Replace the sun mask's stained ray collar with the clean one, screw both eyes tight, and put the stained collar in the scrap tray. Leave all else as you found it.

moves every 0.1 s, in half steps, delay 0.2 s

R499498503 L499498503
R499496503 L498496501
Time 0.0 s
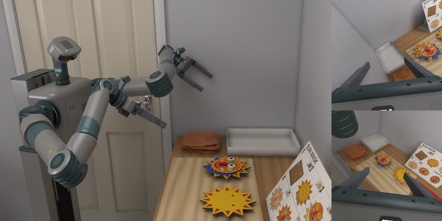C518 R484627602574563525541488410128e411630518 L547622720577560477455526415128e486600654

R499488503e500494500 L498490501e499494498
R496478501e500484500 L498480501e499484498
R496466501e497472499 L497468503e499472498
R496458501e500464500 L497458503e499464498
R499448503e500454500 L497446503e499454498
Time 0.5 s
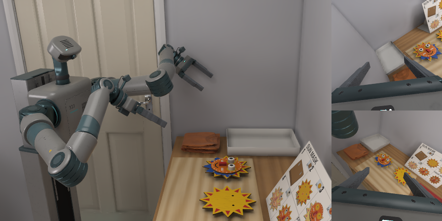C518 R485626602574563525541488410128e411629518 L547620720577560477454526415128e486599654

R499438503e503446501 L498438501e499448498
R499436503e503444501 L498436501e499444498
R498438501e500444500 L499438503e499444498
R498444501e500448500 L499444503e499448498
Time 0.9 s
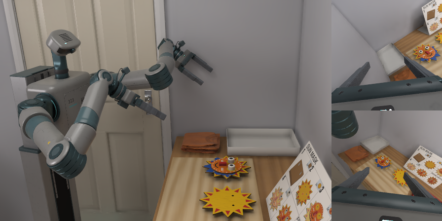C518 R484617602574563525541488410128e412620518 L547612720577560477455526415128e486591654

R498446501e500450500 L499446503e499452498
R499450503e500456500 L496450501e499456498
R499450503e500456500 L496450501e499456498
R499452503e500458500 L497452503e499456498
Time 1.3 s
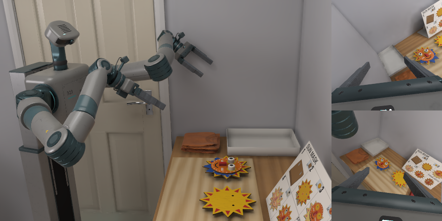C518 R484607602574563525541488410128e412610518 L547601720577560477454526415128e485581654

R497452503e500458500 L499454503e499458498
R496452501e500458500 L499454503e499458498
R496454501e500460500 L498456501e501460497
R498452501e498456501 L498452501e501456497
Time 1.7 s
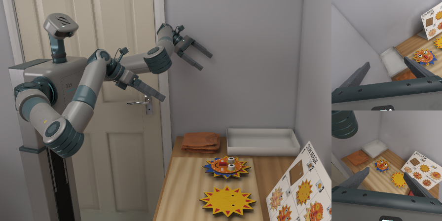C518 R485599602574563525541488410128e412602518 L547593720577560477455526415128e485572654

R499446503e500450500 L498444501e499450498
R499444503e500450500 L497444503e499450498
R497448503e500454500 L497448503e499454498
R497450503e500456500 L497450503e499456498
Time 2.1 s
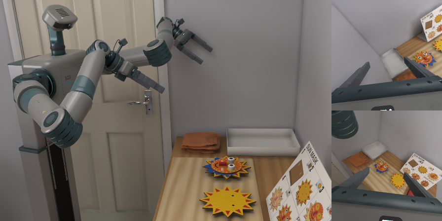C518 R484590602574563525541488410128e412593518 L547585720577560477454526415128e485564654

R499452503e500456500 L499452503e499458498
R498454501e500458500 L499454503e499458498
R498456501e500462500 L499458503e499462498
R498458501e500464500 L496460501e499464498
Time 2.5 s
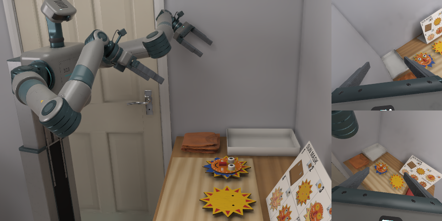C518 R484582602574563525541488410128e412585518 L547576720577560477454526415128e485555654

R497458503e500464500 L496458501e499464498
R497456503e500462500 L496458501e501464497
R497452503e500458500 L499452503e501458497
R499448503e500454500 L499450503e501454497
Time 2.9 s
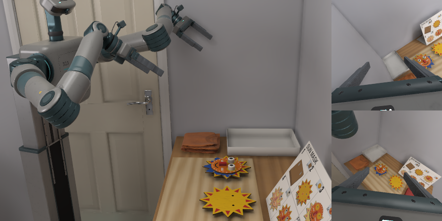C518 R484574602574563525541488410128e412577518 L547569720577560477454526415128e485548654

R499450503e497454499 L499450503e499452498
R497458503e497460499 L497458503e500458496
R496470501e497472499 L496468501e500472496
R498480501e497486499 L496480501e499484498
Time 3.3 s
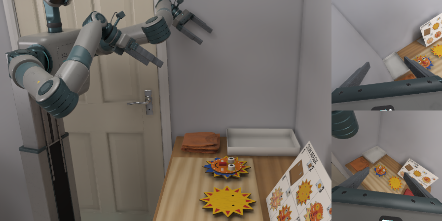C518 R485566602574563525541488410128e412569518 L547560720577560477455526415128e486539654

hold
R499494503
hold
hold
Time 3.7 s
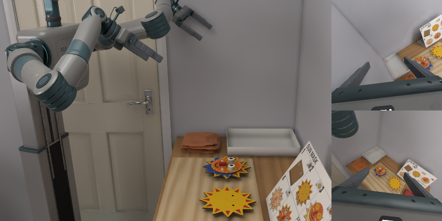C518 R484562602574563525541488410128e411565518 L547556720577560477455526415128e486535654

hold
hold
L499498503 B504496500
B511488500
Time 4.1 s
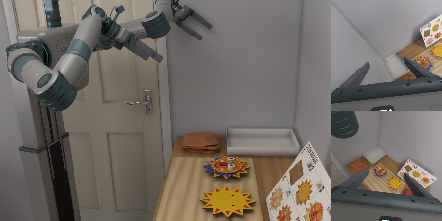C518 R484562602574563525541488410128e411565518 L547556720577560477454526415128e486535654

B519479500
B527471500
B534464500
B539458500
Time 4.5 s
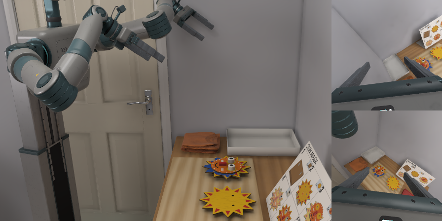C518 R487562596574563525541488410128e413565512 L550556714577560477454526415128e488535648

B542453500
B545451500
B546450500
B545452500
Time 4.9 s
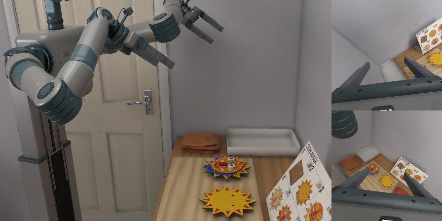C518 R496562571574563525541488410128e421565490 L558556689577560477454526415128e495535626

B542455500
R497498503 B537459500
B532465500
B525472500
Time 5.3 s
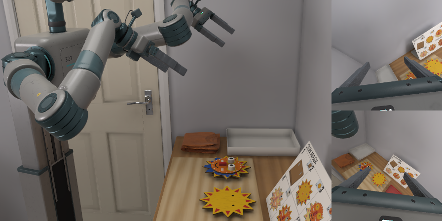C518 R504562545574563526541489410128e430565464 L567556662577560477455526415128e504535600

B518481500
B509490500
hold
hold
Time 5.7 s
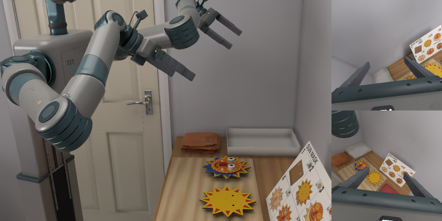C518 R509562531574562526541489410128e436564449 L572556649577560478455526415128e510535585

hold
hold
hold
hold
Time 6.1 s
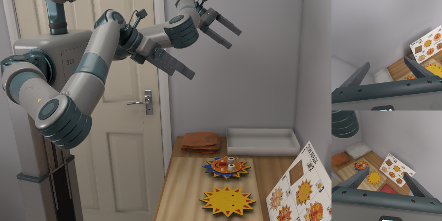C518 R508562533574563525541488410128e436564448 L571556651577560477455526415128e510535584

hold
hold
hold
hold
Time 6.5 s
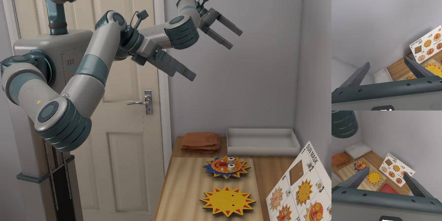C518 R509562531574563525541489410128e435565448 L572556649577560477454526415128e510535584

hold
L498504501504502500460
L497526499523518500460e493498492
L495554498546536497460e490504487
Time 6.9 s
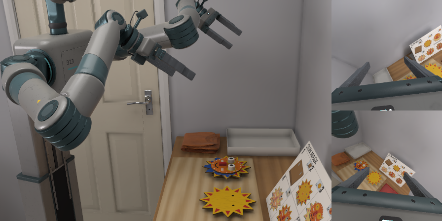C518 R509562532574563525541488410128e436565448 L572556650577560477455526415128e510535584

L494584496569558497460e499542487
L492604497587574496460e511596489
L494618496594586498481e516632496
L495622498594592498500
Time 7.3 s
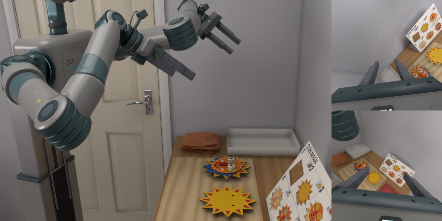C518 R509562532574563525541488410128e436565448 L571566649573565478438549439048e509536582

L495624498592596499500
L492620497588598500500
L490620495584602502500
L490618495578604502500
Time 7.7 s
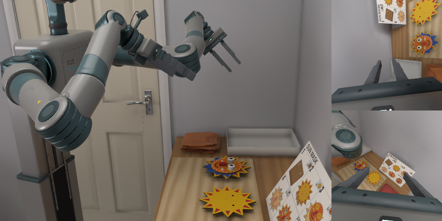C518 R509562532574563525541488410128e436565448 L571588648562576481425564515040e512560583

L490620495574608503500
L492620497571610505500e469616520
L492620495567614506500e465606520
L492618495560616507500e463606527
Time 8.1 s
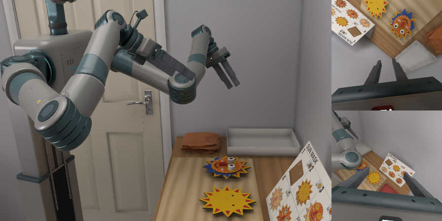C518 R509562532574563525541488410128e436565448 L569609647549586486457539581040e509587586

L490618495557618508500e459618544
L492618495553620509500e456618553
L492618497549622509500e456606553
L492618497543624511500e457598555
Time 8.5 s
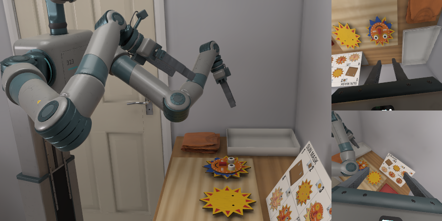C518 R509562532574563525541488410128e436565448 L568631645536593489523502597040e502607591

L492616495539624513500e459586561
L492616495534626515500e460582567
L490616495529626514500e463570566
L490618497524628517500e470554555
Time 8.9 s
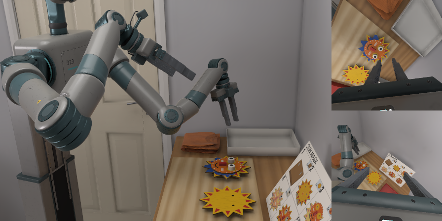C518 R509562532574563525541488410128e436565448 L567652644521598494584485552040e495625602

L492618497519626516500e475546557
L492618497514620518500e479542562
L493602498508594514500
L494576500504564509500
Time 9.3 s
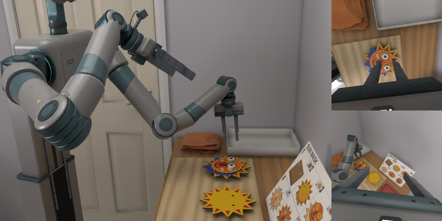C518 R509562532574563525541488410128e435565448 L566673643506600498597493476040e489636612

L496542501501532504500
L498516501500514500500
hold
hold
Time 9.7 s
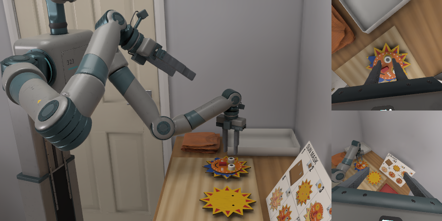C518 R509562532574563525541488410128e435565448 L565686643499600500581501442040e486641621

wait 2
L498498501
hold
L496496501
hold
L498496501
hold
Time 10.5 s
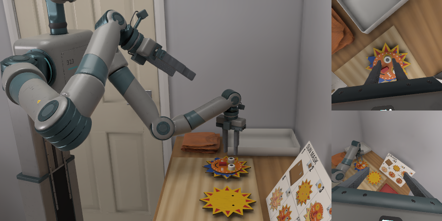C518 R509562532574563525541488410128e436565448 L565686643500600500581500441040e486641621

hold
L498502501500508500500
L498506501500520500500
L498510501500532500500
L500512500500538500500
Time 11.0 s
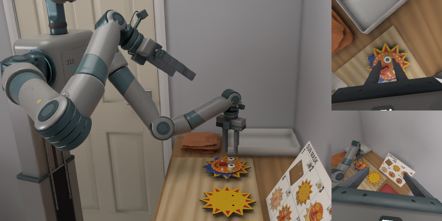C518 R509562532574563525541488410128e436565448 L565686643500600500579500439040e486641621

L500514500500542500500
L499518498500544500500e497508520
L499520498499542498500e496506519
L499522498499538498500e496506517
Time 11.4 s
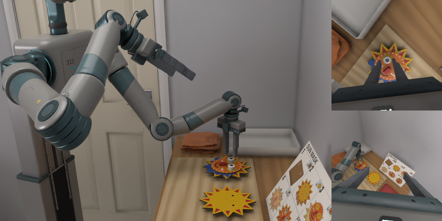C518 R509562532574563525541488410128e435565448 L565689643500600500563501423040e485643625

L500530500499526498500
L500536500500514500500
L498528501
hold
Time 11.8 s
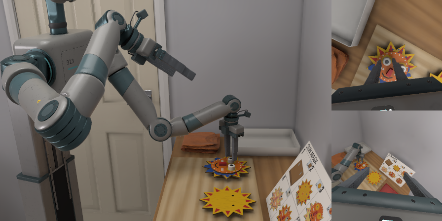C518 R509562532574563525541488410128e435565448 L565694642500600500546500411040e483645628

hold
hold
L498496501499500498480
hold
hold
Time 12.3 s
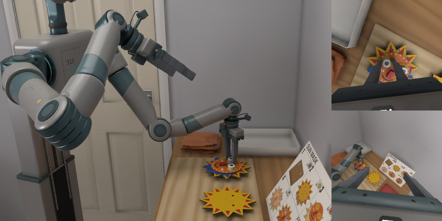C518 R509562532574563525541488410128e435565448 L565696642500600501545501411040e483645629

hold
hold
L498498501498500501500
hold
hold
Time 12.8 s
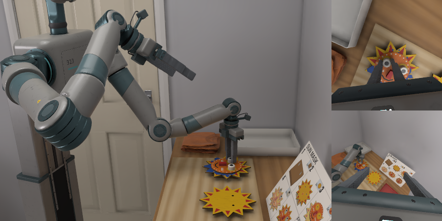C518 R509562532574563525541488410128e435565448 L565696642500600500545500411031e483645629

L498498501
hold
L498498501500476500500
L498498501500432500500
L498498501500390500500e513476439
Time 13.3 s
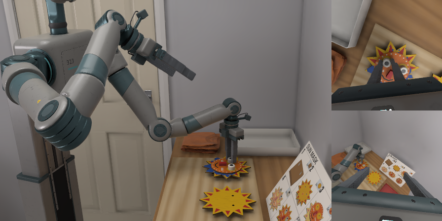C518 R509562532574563525541488410128e435565448 L565696642500600500545500411031e483645629

L498498501499370498500
L498498501499364498500
L498498501500364500500e520464434
L498498501500364500500
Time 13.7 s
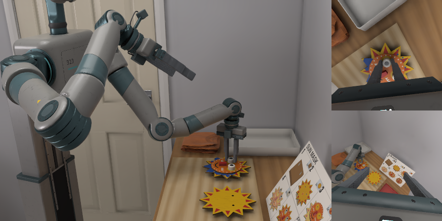C518 R509562532574563525541488410128e435565448 L565696642500600500589500455031e484642621

L498498501500364500500
L498498501500364500500
L498498501500364500500e522456451
L498498501502364499500
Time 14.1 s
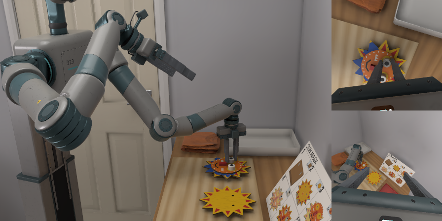C518 R509562532574563525541488410128e436565448 L565696642500600500593500536031e487636610

L498498501502364499500
L498498501500364500500
L498498501500364500500
L498498501500364500500
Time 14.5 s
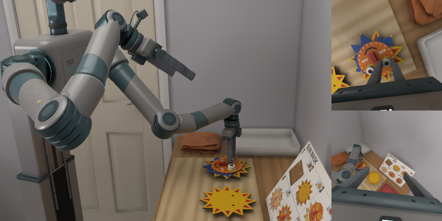C518 R509562532574563525541488410128e436565448 L565696642500600500536500593031e490629602

L498498501500364500500e524454474
L498498501500364500500
L498498501500364500500
L498498501500364500500
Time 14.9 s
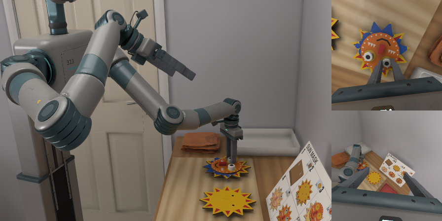C518 R509562532574563525541488410128e436565448 L565696642500600500455500589031e494622597

L498498501500364500500
L498498501500364500500
L500498500500364500500
L500498500500364500500
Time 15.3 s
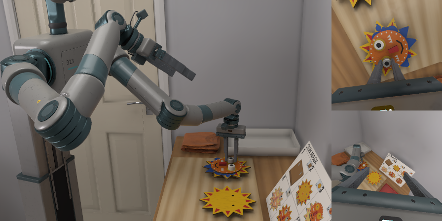C518 R509562532574563525541488410128e435565448 L565696642500600500404500527031e497615593

L500498500500362500500e525460492
L500498500500362500500
L500498500499364498500
L498498501499364498500
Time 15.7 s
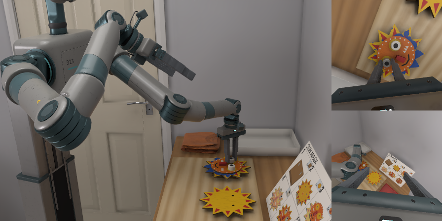C518 R509562532574563525541488410128e435565448 L565696642500600501416500446031e500609591

L498498501499364498500
L498498501500388500500
L498498501500432500500
hold
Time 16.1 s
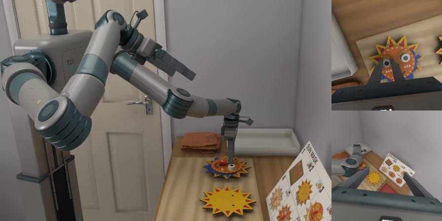C518 R509562532574563525541488410128e436565448 L565696642500600500483500402031e504603590

hold
hold
hold
L498498501500546500510
L498498501500594500507
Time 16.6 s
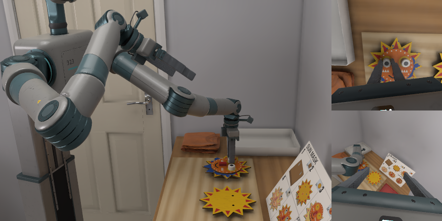C518 R509562532574563525541488410128e436565448 L565696642500600500502500400031e504601590

L499498503500628500500e490524506
L499498503498634501500
L499498503498636501500
L499498503498636501500
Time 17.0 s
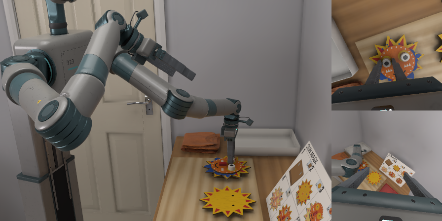C518 R509562532574563525541488410128e436565448 L565696642500600501459500409038e503604590

L498498501499636498500
L498500501499636498500
L498500501500636500500
L499498503500636500500
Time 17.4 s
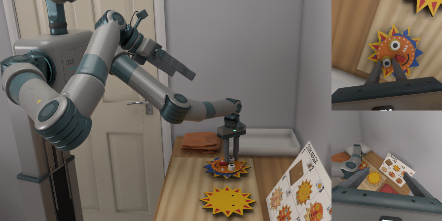C518 R509562532574563525541488410128e436565448 L566696642500600500405500468038e500609591

L498498501498636501500e488532518
L496500501498636501500
L499500503500636500500
L498500501500636500500
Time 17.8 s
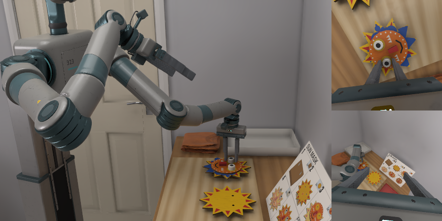C518 R509562532574563525541488410128e436565448 L565696642500600500413500549038e497616593

L499498503500636500500
L499498503498636501500
L499498503498636501500e485536534
L498500501498636501500
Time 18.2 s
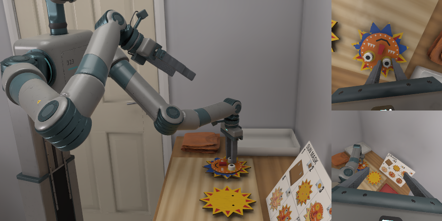C518 R509562532574563525541488410128e436565448 L565696642500600501477499597038e493623597

L498500501499636498500
L498500501499636498500
L498498501500636500500e484536543
L499498503498636501500
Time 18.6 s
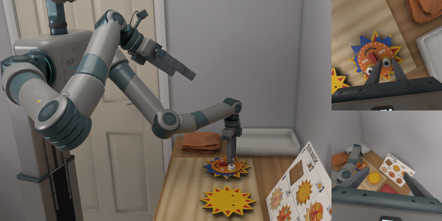C518 R509562532574563525541488410128e436565448 L566696642500600500557500582038e490630603

L498498501498636501500
L497500503498636501500e486536557
L498498501497636499500
L498498501497636499500
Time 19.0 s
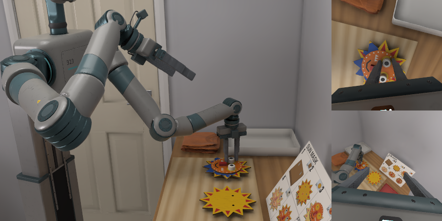C518 R509562532574563525541488410128e435565448 L566696642500600501599500513038e487637611

L499498503497636499500e489526566
L498500501498628501500
L498500501498590501500
L498498501500538500486
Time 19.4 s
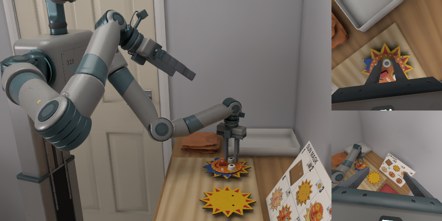C518 R509562532574563525541488410128e436565448 L566696642500600501576500435038e484643623

L498498501499468498500
L498498501499412498500e510480449
L498496501499376498500
L498496501500364500500
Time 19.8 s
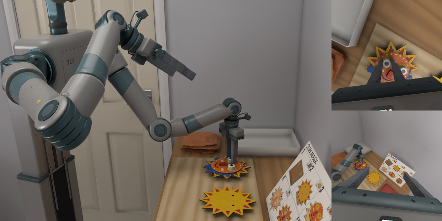C518 R509562532574563525541488410128e435565448 L565696642500600501551501414031e483645628

L500498500500362500500e521464434
L500498500500362500500
L498498501500362500500
L498496501500364500500
